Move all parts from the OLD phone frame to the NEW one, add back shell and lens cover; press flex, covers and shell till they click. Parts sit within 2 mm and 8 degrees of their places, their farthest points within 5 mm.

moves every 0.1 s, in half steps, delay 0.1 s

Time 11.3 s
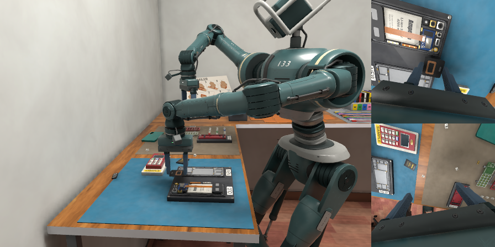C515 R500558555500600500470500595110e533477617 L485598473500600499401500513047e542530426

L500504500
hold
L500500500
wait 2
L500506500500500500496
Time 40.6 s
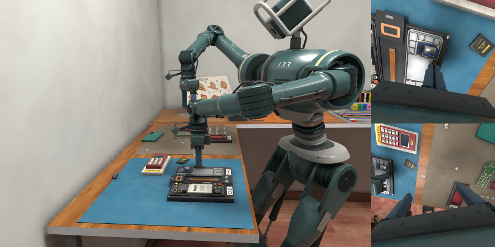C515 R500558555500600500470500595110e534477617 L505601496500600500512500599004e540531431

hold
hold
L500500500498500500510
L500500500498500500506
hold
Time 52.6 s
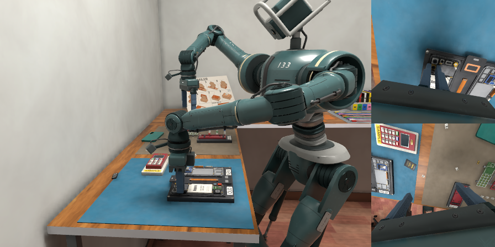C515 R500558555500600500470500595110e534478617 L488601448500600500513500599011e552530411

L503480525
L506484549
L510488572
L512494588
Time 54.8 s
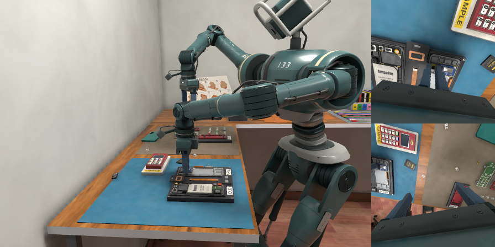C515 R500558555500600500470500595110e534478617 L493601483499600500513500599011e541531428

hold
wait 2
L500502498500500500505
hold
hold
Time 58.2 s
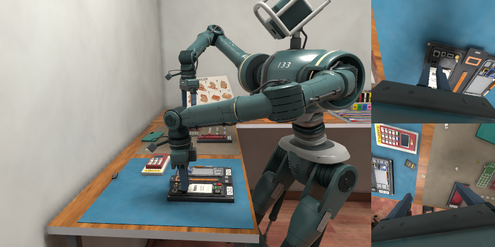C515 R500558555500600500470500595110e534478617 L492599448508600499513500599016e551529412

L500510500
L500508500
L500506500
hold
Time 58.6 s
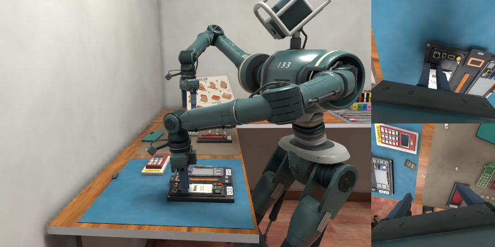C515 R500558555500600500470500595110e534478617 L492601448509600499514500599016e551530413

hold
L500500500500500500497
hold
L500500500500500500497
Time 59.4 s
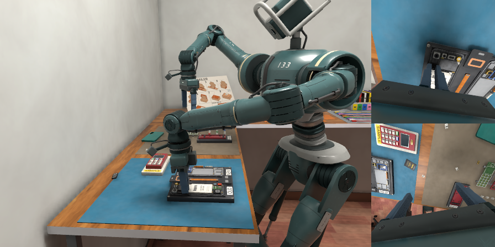C515 R500558555500600500470500595110e534478617 L492602448509600499514500599009e551531413

hold
L500488500
L500476502
L501474512
L503478525
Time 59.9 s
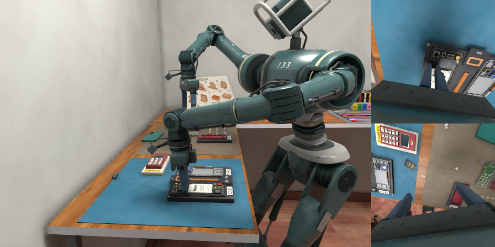C515 R500558555500600500470500595110e534478617 L492599448509600499514500599009e551529412

L506484549
L510490572
L512494588
L513498598
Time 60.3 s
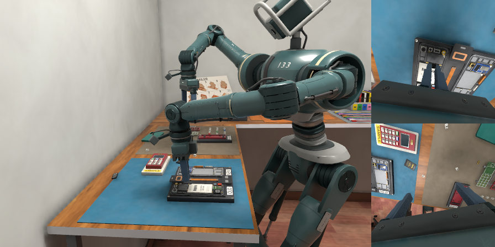C515 R500558555500600500470500595110e534478617 L494596458509600499514500599009e549528415

L512502592
L511508582
L508512555
L504516533500498500500
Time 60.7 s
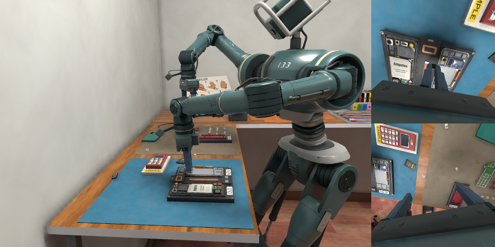C515 R500558555500600500470500595110e534478617 L496596478509600499514500599009e542529425

L502512514
L500508504
hold
hold
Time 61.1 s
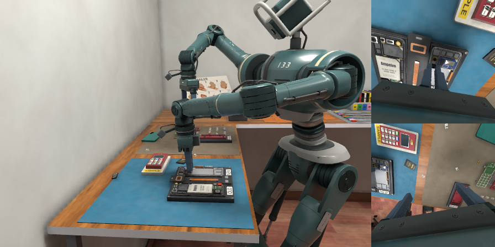C515 R500558555500600500470500595110e534478617 L497599482509600499513500599009e541530428

hold
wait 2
L500504500
L500510500500502500500
L500512500
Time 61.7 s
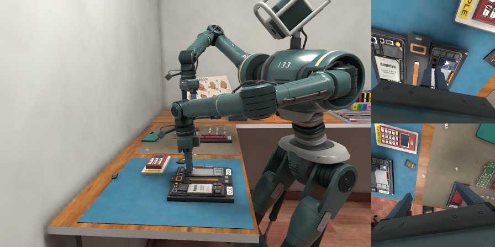C515 R500558555500600500470500595110e534478617 L497599482509600499513500599009e541531428

L500512500
L502510500
hold
L500502500
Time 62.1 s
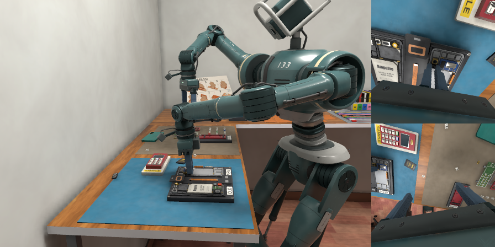C515 R500558555500600500470500595110e534478617 L497602482509600499514500599009e541532429

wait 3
L498500500500500500505
hold
L500500500
hold
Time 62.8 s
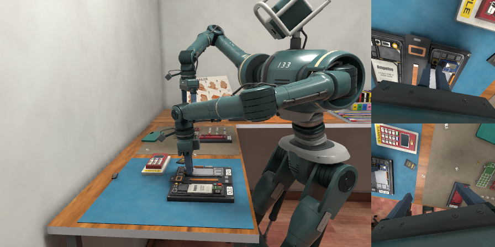C515 R500558555500600500470500595110e534478617 L496602482509600499514500599014e541532429

hold
hold
L500486500e498486500
L500474498
L495474489502500502500
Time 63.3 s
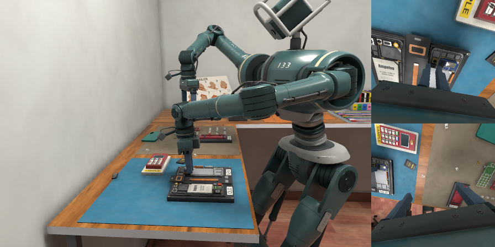C515 R500558555500600500470500595110e534478617 L497600482509600499514500599014e541531429

L491480477501500506505
L481486454501500510500
L472490432502498514500
L466492414504498519500
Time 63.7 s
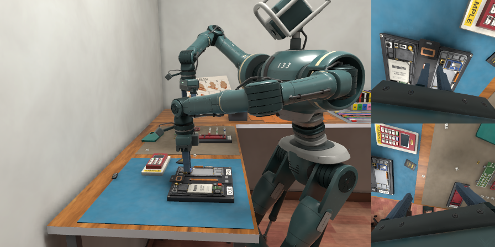C515 R500558555500600500470500595110e534478617 L493596475503600500513500599019e543528424

L463496405503500523500
L464502411502500520500
L470508424502500518500
L478512447501500512500
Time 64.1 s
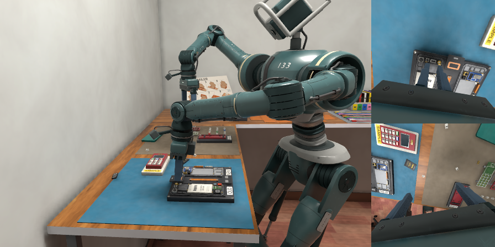C515 R500558555500600500470500595110e534478617 L486596455488599502513500599019e551528412

L488516466501500508500
L494514485
L498508496
hold
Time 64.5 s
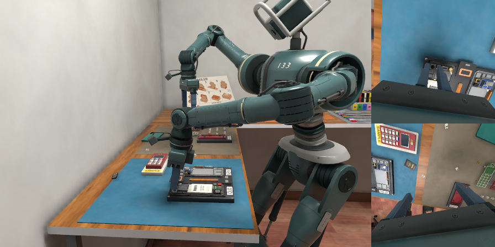C515 R500558555500600500470500595110e534478617 L483598449483598503513499599019e555529408

hold
hold
L500500500
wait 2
L500506500
L500510500
L500512500
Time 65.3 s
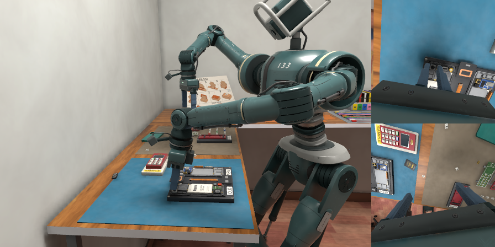C515 R500558555500600500470500595110e534478617 L483599449483598503513500599019e555530408

L500510500
L502508500
L502506500
L500504500
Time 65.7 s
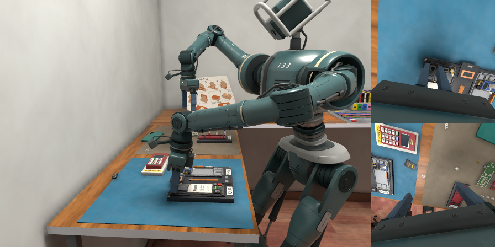C515 R500558555500600500470500595110e534478617 L483601449483598503513500599019e555531408

hold
hold
L500500500500500500497
hold
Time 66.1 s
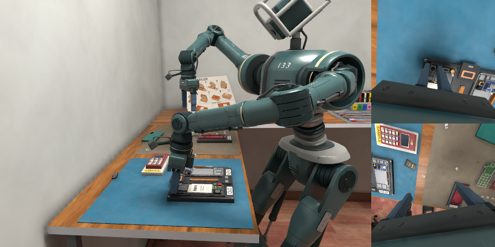C515 R500558555500600500470500595110e534478617 L483602449483598503513500599019e555531408

hold
hold
hold
hold
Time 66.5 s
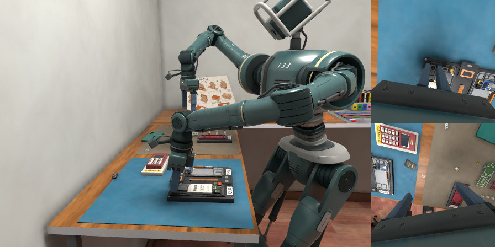C515 R500558555500600500470500595110e534478617 L483601449483598503513499599016e555531408

hold
L500498500500500500503
hold
hold
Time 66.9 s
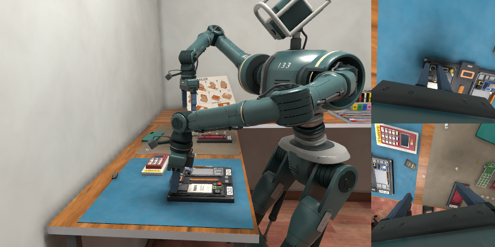C515 R500558555500600500470500595110e534478617 L483601449483598503513499599019e555531408

hold
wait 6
L498500500
L496500502
hold
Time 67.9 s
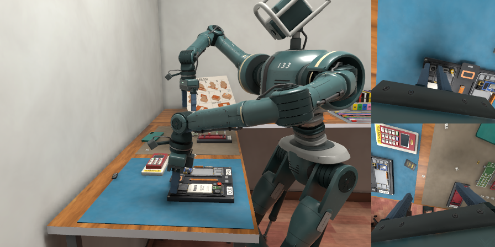C515 R500558555500600500470500595110e534478617 L483601449483598503513499599019e555531409

hold
L500500498500500500497
hold
L500500500
L500500500500500500497
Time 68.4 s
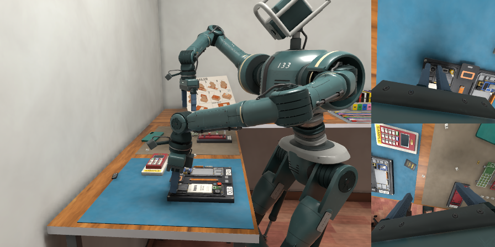C515 R500558555500600500470500595110e534478617 L483601449483598503513499599016e554531409

hold
L500500500500500500497
hold
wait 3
L500488500
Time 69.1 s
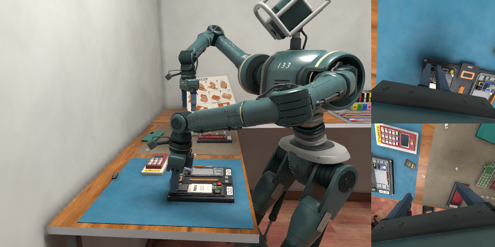C515 R500558555500600500470500595110e534478617 L483601449483598503513499599013e554531409

L500476502
L501474512
L503478525
L506484549
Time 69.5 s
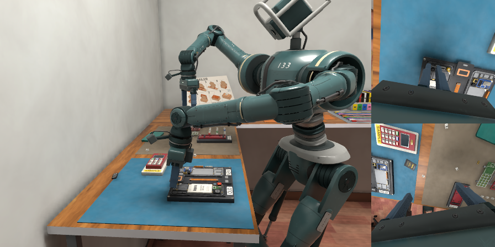C515 R500558555500600500470500595110e534478617 L483597451483598503513499599013e554529409

L510490572
L512494590
L513496598
L513502594
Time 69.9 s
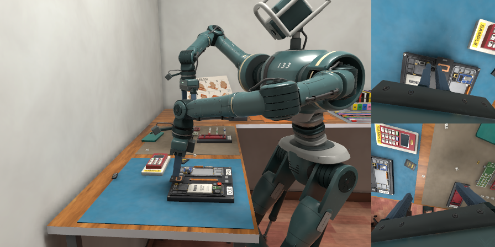C515 R500558555500600500470500595110e534478617 L485595467483598503513499599013e550528414

L511508580
L508512555
L504514533
L502514516
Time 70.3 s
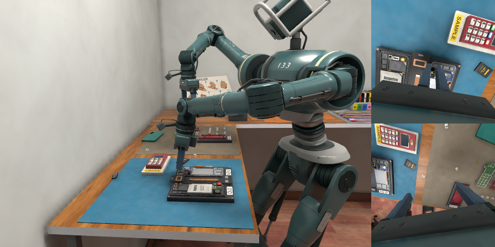C515 R500558555500600500470500595110e534478617 L487597482483598502513500599013e543529423

hold
L500502500
hold
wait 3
L500506498
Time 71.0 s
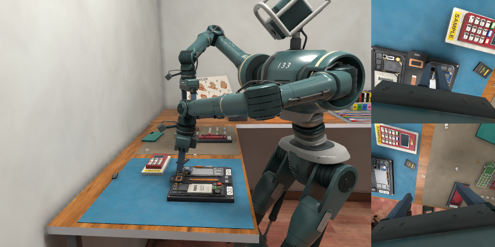C515 R500558555500600500470500595110e534478617 L487598484483598503513499599013e543530425

L498512498
L498512500
L500510502
L502510500
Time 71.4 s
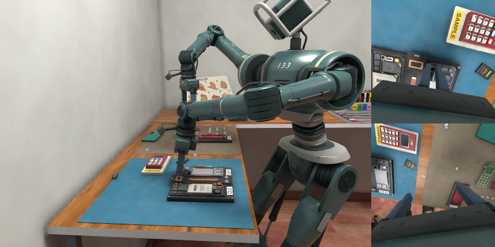C515 R500558555500600500470500595110e534478617 L487600484483598503513500599013e543531425

hold
L500502500
hold
hold
L500500500500500500505
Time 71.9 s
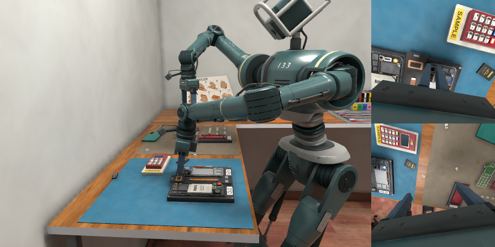C515 R500558555500600500470500595110e534478617 L487601484483598503513500599013e543532425

hold
hold
hold
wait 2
L500488500
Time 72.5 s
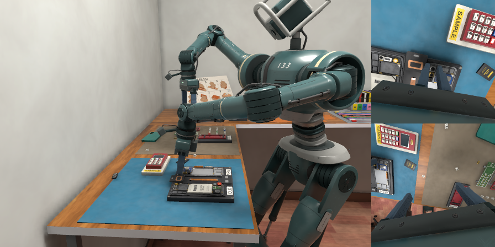C515 R500558555500600500470500595110e534478617 L487601484483598503513500599018e543532425

L500476500
L500480498500494500500
L499490494500486500497
L498492486498472500500
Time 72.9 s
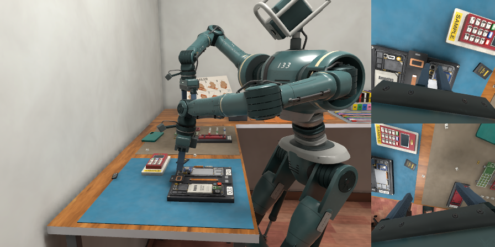C515 R500558555500600500470500595110e534478617 L487598483483598502510499600018e543530425

L496490479498460498500
L497492477500450498500
L497494475500444498500
L497496471498442498500
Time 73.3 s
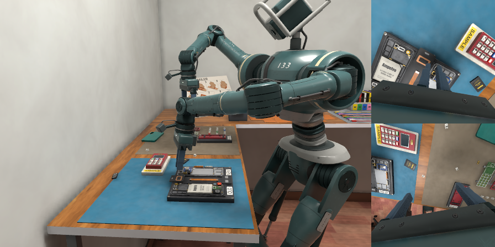C515 R500558555500600500470500595110e534478617 L487596480484599497483500598015e543529424

L497496473498442498500
L497498473500442498500
L497500473500440498500
L497504473500440498500
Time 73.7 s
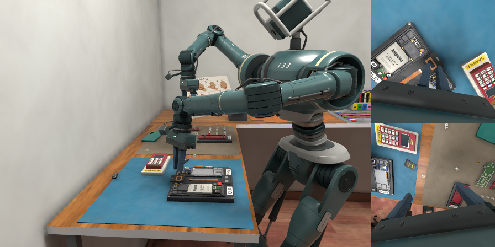C515 R500558555500600500470500595110e534478617 L486595473489599489437501578015e543529425

L497504475502442498500
L497506473502442498500
L495508471500442498500
L497508475500448498500
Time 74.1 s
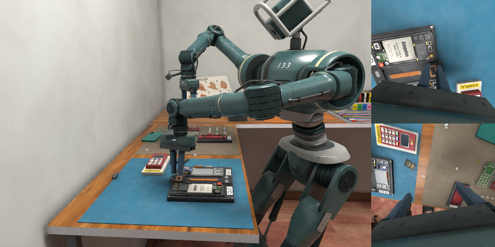C515 R500558555500600500470500595110e534478617 L485596467496599487410502543015e543530425

L498508480500456498500
L500510486500468498500
L499508492500480500500
L498506498
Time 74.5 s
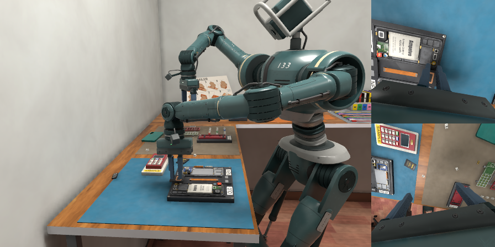C515 R500558555500600500470500595110e534478617 L485598463501599487401503514015e543532425

L498506498500498500500
hold
hold
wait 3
L500504500
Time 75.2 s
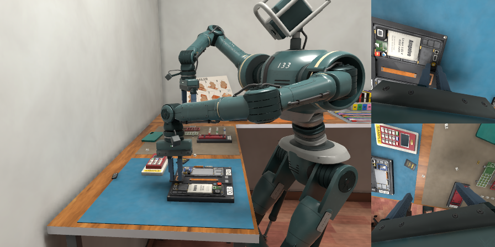C515 R500558555500600500470500595110e534478617 L485599463501599487401503512015e543532425

L500510500
L502512500
L502510500
L500508500
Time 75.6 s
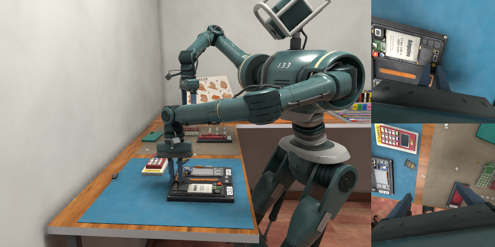C515 R500558555500600500470500595110e534478617 L485601463501599487401503512015e543533425

L500506500
L500504500
hold
L500500500500500500497
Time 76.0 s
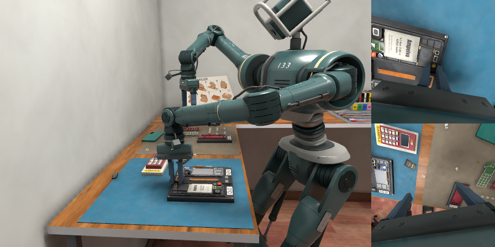C515 R500558555500600500470500595110e534478617 L485602463501599487401503512015e543534425

hold
L500500500500500500497
hold
L500500500500500500497
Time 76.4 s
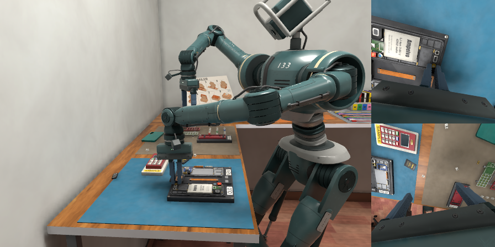C515 R500558555500600500470500595110e534478617 L485602463501599487401503512009e543534425

hold
hold
hold
R497496508 L500488500
R494494515 L500476502
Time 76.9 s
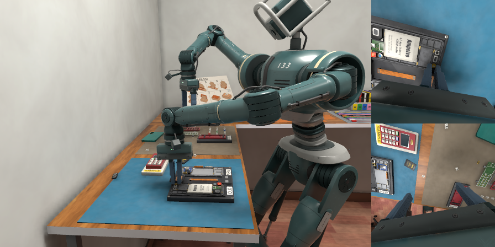C515 R500558555500600500470500595110e534478617 L485602463501599487401503512009e543534425

R490498531 L501474512502496500500
R487504543 L503478525506488501500
R486508551 L504484549510476501500
R486512549 L508488571514466502500
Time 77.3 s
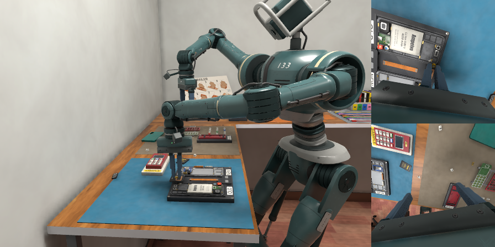C515 R497558563500600499470501595110e536481622 L485597467502599490400502506009e542532426

R488514537 L512494590518460502500
R492514521 L511498600520456504500e489508527
R497510510 L509502594519456506500
L509506580515462506500
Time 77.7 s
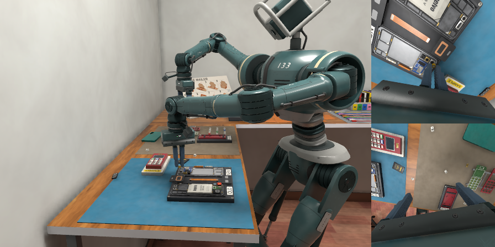C515 R495560570500600499470501595110e539486628 L487596487500600503403501475009e540533431

L508512557512474503500
L504516533508484503500
L502512514504492502500
L500508504
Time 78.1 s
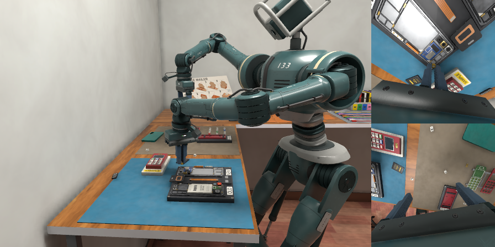C515 R495561570500600499470501595110e539487628 L489598497496599510409501459009e539536435

hold
hold
hold
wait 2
L500504500
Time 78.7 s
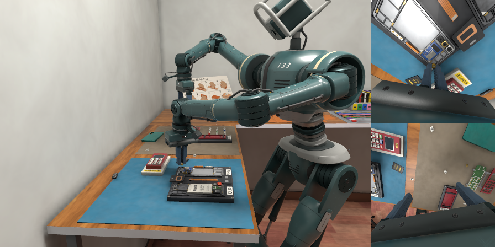C515 R495561570500600499470501595110e539486628 L489599498496599510409500458009e539537435

L500510500
L500512500
L500512500
L500510500
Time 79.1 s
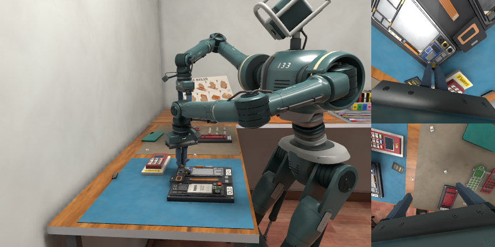C515 R495561570500600500470501595110e539486628 L488601498496599510409500458009e539538435

L500506500
hold
hold
L500502500500500500506
hold
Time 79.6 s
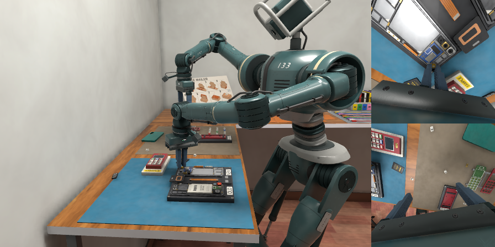C515 R495561570500600500470501595110e539486628 L489602498496599510409500458009e539538435

hold
hold
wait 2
L500486500
L500474498
